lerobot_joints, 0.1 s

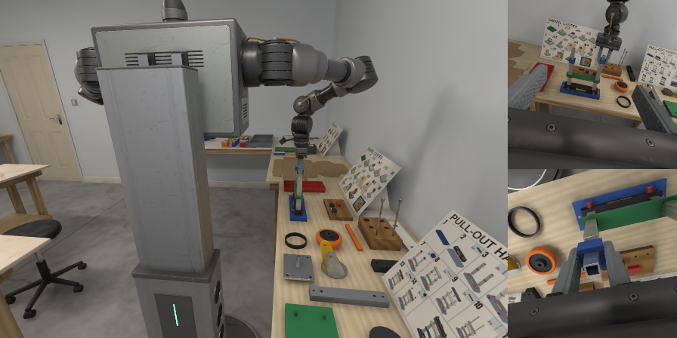R joints 89 56 -120 119 -63 -16 -119, 391 -373 1004, 0 -1 -100, 100 -2 0, 29. L joints 82 47 -119 110 13 25 -113, 469 72 1188, 0 -99 -16, -100 0 0, 110. Torso joints 936. Base. Camera -609 -278 1353, 94 11 -33, 11 -99 -2
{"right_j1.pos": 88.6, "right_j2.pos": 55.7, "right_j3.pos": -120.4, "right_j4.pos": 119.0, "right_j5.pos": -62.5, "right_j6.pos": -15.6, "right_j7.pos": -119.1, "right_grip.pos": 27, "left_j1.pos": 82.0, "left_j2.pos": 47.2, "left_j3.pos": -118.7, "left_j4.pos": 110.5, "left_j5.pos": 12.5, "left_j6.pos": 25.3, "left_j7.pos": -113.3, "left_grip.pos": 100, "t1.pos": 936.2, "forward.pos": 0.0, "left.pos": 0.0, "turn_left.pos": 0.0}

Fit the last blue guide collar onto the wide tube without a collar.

{"right_j1.pos": 87.6, "right_j2.pos": 55.6, "right_j3.pos": -120.5, "right_j4.pos": 118.4, "right_j5.pos": -61.8, "right_j6.pos": -16.2, "right_j7.pos": -119.6, "right_grip.pos": 0, "left_j1.pos": 82.0, "left_j2.pos": 47.2, "left_j3.pos": -118.7, "left_j4.pos": 110.5, "left_j5.pos": 12.5, "left_j6.pos": 25.3, "left_j7.pos": -113.3, "left_grip.pos": 100, "t1.pos": 936.2, "forward.pos": -0.1, "left.pos": 0.0, "turn_left.pos": 0.0}
